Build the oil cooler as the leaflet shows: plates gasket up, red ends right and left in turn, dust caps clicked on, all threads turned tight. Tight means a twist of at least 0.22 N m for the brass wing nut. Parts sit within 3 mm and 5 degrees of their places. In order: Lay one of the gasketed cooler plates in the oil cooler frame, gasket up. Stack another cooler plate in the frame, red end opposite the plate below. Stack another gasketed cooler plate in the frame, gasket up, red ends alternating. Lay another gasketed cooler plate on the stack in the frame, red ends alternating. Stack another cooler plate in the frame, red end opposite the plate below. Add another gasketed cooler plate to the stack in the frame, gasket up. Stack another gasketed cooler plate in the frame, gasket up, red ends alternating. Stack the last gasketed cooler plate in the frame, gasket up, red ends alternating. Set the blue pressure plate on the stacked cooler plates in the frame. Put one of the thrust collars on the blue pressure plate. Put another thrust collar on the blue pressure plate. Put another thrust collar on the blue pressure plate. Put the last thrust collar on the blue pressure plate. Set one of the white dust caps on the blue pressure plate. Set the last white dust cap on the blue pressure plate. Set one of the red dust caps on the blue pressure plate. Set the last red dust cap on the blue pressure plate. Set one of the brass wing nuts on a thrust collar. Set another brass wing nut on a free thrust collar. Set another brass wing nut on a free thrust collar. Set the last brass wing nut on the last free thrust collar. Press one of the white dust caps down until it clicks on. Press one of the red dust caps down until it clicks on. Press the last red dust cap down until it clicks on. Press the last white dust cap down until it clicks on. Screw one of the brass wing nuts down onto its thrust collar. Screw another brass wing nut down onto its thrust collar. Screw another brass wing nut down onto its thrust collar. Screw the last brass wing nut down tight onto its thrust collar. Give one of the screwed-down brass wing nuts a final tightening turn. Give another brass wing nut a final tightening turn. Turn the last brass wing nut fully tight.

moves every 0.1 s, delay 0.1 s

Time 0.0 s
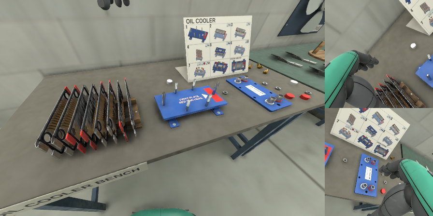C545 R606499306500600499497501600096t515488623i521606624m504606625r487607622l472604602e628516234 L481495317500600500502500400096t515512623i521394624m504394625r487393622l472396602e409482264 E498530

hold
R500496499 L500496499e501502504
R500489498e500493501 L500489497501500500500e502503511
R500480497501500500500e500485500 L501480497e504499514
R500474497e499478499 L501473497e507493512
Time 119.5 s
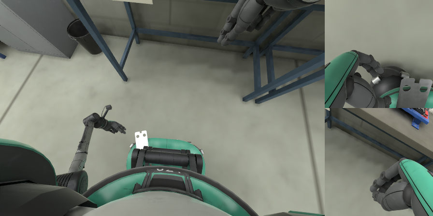C573 R539551313481598495525510596000t515544623i524551626m505551625r490542560l478541555e606551265 L428686267579545458538411475047t515484624i524422625m506422625r490460566l478461560e425590219 E505552

L510516484492477491500e499500504
L513513487495486495500e502501501
L517511491498493498500e504501498
L517509494499498499500e503501497
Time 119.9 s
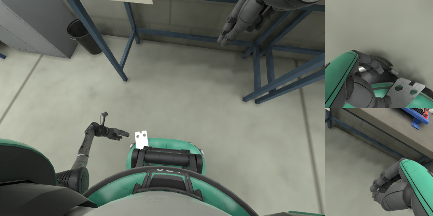C573 R539551313481598495525510596000t515544623i524551626m505551625r490542560l478541555e606551265 L434691263591534475533406491047t515484624i524422625m506422625r490460566l478461560e426590220 E505552

L514507495e501500498
Rt500500499 L509504497e500500498
L504501499
hold
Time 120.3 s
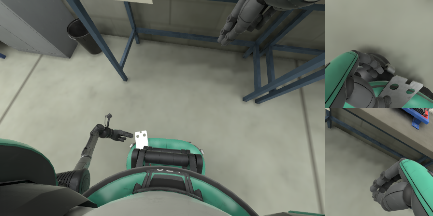C573 R539551313481598495525510596000t515543622i524551626m505551625r490542560l478541555e606551265 L438693261591534475533406491047t515484624i524422625m506422625r490460566l478461560e426590219 E505552

L500500500
Rm500499500
L502504498500500497500t500495500i500505500m500505500
Rt499501500 L505509495498500492500
L508511495497499490500i500505500m500505500
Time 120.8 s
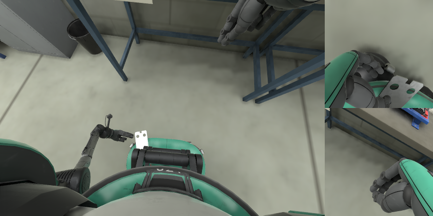C573 R539551313481598495525510596000t515543622i524551626m505550625r490542560l478541555e606551265 L440695260593528475527404492040t515480625i524426625m506426625r490460566l478461560e426591224 E505552

Rm500498499 L509509495498500492500t500496500i500505500m500505500
L510505495499500495500t500496500i500505500m500505500
L511502496t500496500i500505500m500505500
L509501498500500499500t500499500i500501500m500501500
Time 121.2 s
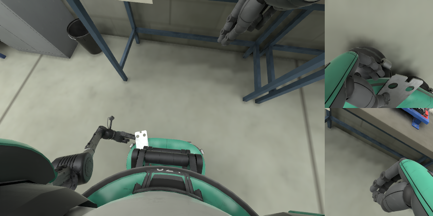C573 R539551313481598495525510596000t515543622i524551626m505550625r490542560l478541555e606551265 L444697258595520475519402495030t516476625i524432625m506431625r490460566l478461560e427591231 E505552

Lt500494498i500503499m500503499r500500499l501500499e508501502
Lt499498500i500501500m500501500r500500499l501500500e511502504
Lt500495499i500503499m500502499e512502504
Lt500491498i499505499m500504499r500500497l500500498e510502504
